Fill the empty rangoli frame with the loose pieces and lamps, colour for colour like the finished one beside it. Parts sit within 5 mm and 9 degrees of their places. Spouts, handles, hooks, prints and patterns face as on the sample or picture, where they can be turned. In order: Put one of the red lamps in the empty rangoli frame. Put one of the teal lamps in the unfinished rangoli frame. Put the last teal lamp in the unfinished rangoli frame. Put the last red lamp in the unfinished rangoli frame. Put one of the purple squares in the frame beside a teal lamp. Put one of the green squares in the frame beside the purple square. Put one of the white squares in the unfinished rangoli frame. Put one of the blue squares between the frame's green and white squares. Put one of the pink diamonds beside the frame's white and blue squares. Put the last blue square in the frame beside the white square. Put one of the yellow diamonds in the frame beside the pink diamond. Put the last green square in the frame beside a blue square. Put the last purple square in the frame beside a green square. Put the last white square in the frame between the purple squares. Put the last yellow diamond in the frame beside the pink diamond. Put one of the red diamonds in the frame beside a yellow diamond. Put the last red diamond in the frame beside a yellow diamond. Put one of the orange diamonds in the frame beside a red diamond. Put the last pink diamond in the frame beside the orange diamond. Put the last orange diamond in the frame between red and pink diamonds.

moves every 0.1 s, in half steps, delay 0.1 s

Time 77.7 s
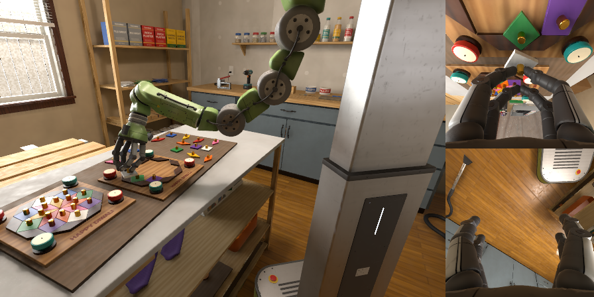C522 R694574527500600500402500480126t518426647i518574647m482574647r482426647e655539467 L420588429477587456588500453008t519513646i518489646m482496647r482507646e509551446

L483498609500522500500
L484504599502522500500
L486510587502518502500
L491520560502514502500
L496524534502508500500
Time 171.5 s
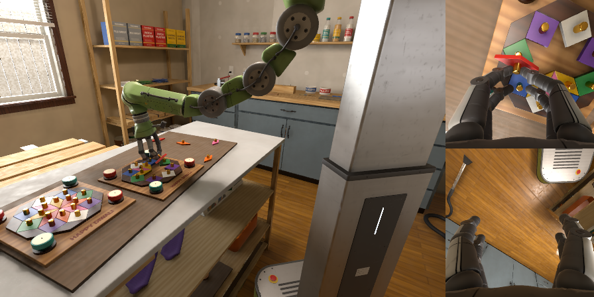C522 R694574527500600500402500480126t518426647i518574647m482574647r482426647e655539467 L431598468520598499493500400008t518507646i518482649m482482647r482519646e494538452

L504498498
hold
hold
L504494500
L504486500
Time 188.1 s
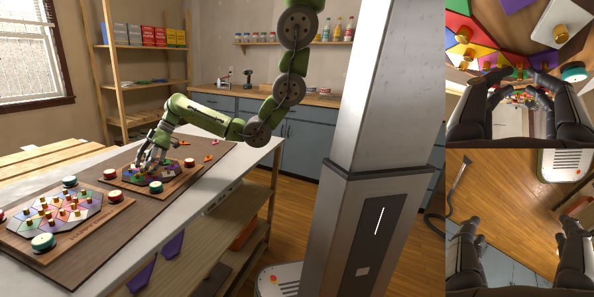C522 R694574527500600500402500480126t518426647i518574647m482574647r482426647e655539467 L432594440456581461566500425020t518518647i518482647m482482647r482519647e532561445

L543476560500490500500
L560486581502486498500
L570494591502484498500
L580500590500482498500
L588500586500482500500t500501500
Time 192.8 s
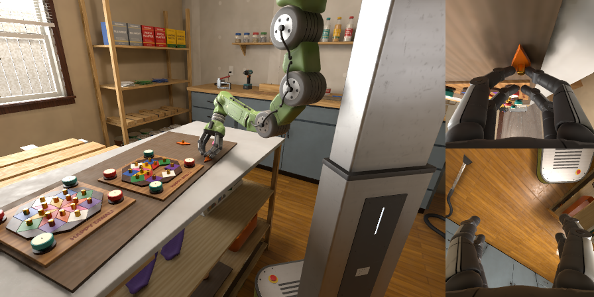C522 R694574528500600500402500480126t518426647i518574647m482574647r482426647e655539467 L485600482471581449587500450014t518515647i518485647m482492647r482509647e545556451

Lt500497499i500504499m500503499r500498499
Lt500493497i500509496m500506496r500493496
L500494498t500494498i500508497m500505497r500495497
L500484498
L498470496i500504499m500505498r500495498
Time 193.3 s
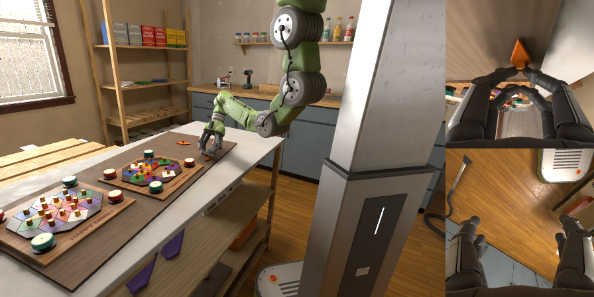C522 R694574528500600500402500480126t518426647i518574647m482574647r482426647e655539467 L484599482471581449587500450002t518510645i518492645m482494646r482507646e545555451

L492456494500502500500t500499500
L478452491500504500500t500498501i500500502m500502500r500497500
L455458484500508500500r500497501
L433472477500514500500t500498501i500501502m500502500
L414486468500518500500t500496501i500503501
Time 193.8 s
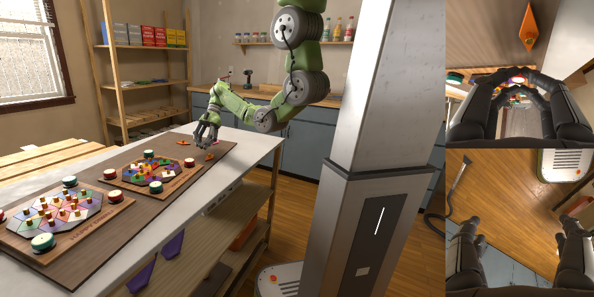C522 R694574527500600500402500480126t518426647i518574647m482574647r482426647e655539467 L475588480468581451583500445000t518508646i518492646m482493647r482507648e543553451

L410496462500520500500t500499500i500502499m500505498r500495498
L445500474t500495497i500508496m500511495r500489495
Lt500493496i500511495m500513494r500488494e504478492
L502498498500502502500t500496499i500505498m500508497r500493497e508478494
hold
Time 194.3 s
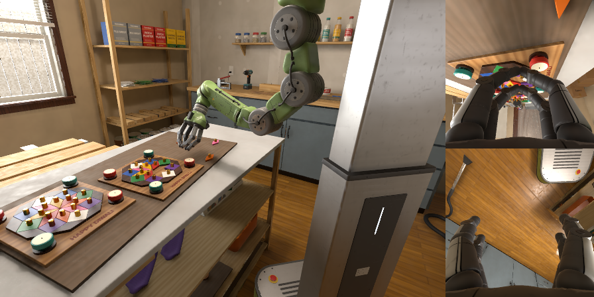C522 R694574527500600500402500480126t518426647i518574647m482574647r482426647e655539467 L463588475464581454578499437000t518506646i518494646m482494647r482505647e540552451

Lt500497499m500507497r500494497
Lm500507497
Lr500494497
L504500502t500498498i500504498m500505497r500495497e498512502
L516500509500496500500t500503499i500498499m500499498r500501498
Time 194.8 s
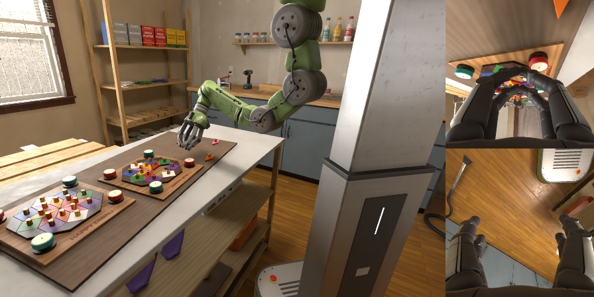C522 R694574528500600500402500480126t518426647i518574647m482574647r482426647e655539467 L464588475463581454578500437000t518506646i518494646m482494647r482506647e540553451

L535500518500490500500t500509500i500491500m500490499r500510499
L561502529500484500500t500512501i500487501m500487500r500514500
L579508530500482500500r500512501
L581512522500484500500r500506501
L565514511500486500500t500501500i500498500
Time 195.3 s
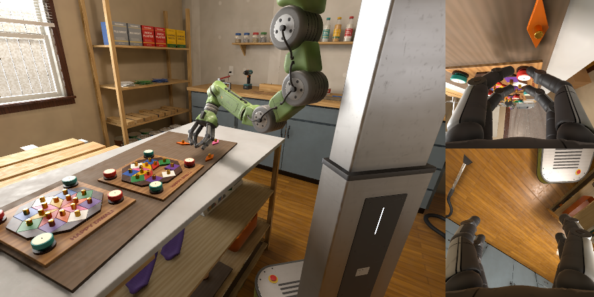C522 R694574528500600500402500480126t518426647i518574647m482574647r482426647e655539467 L481590482469581449586500448022t518519647i518481647m482481646r482519647e544551452

L536512502
L514508499
L502504498m500501500r500499500
L500502498
R500500498
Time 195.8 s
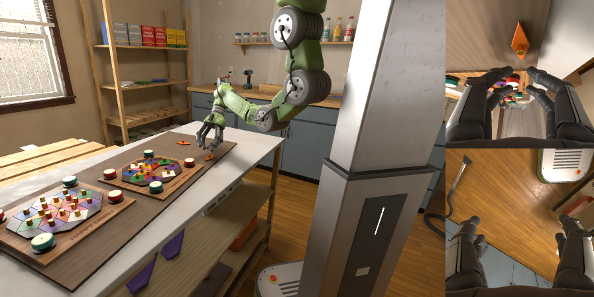C522 R694574528500600500402500480126t518426647i518574647m482574647r482426647e655539467 L485592482471581449587500450021t518519647i518481647m482481646r482519647e545551451

hold
hold
hold
L498498498
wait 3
L502500500
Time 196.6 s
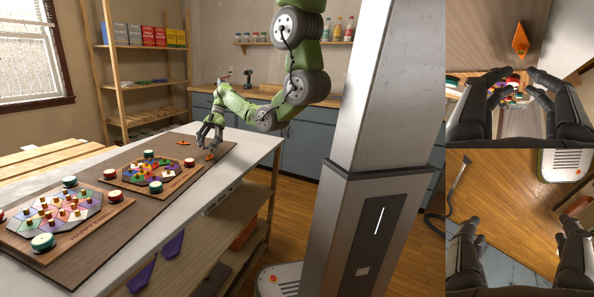C522 R694574528500600500402500480126t518426647i518574647m482574647r482426647e655539467 L484592482471581449587500450021t518519647i518481647m482481646r482518647e545551451

L504502504
L506506506
L506510508502502500500e502498500
L506518506e502502500
L504524504e502504500
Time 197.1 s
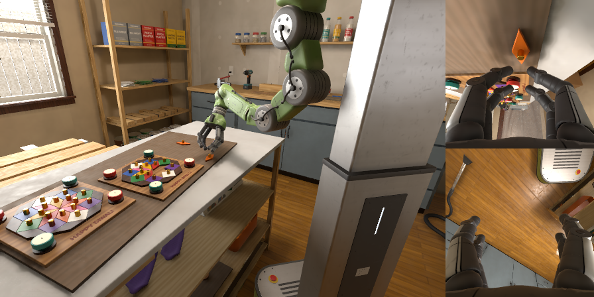C522 R694574528500600500402500480126t518426647i518574647m482574647r482426647e655539467 L486595485470581449586500450022t518519647i518481647m482481646r482518647e545551451

L502524500
L500522498
L500518498
L500510498
L500504498
